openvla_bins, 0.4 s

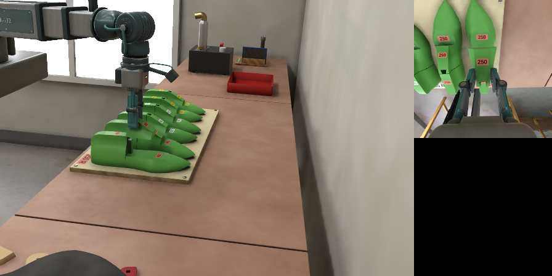R -180 -47 1170, -6 94 34, -14 33 -94, 30. Camera 493, 5 -94 -33

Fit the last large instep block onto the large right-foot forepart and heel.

127 139 132 128 128 128 0
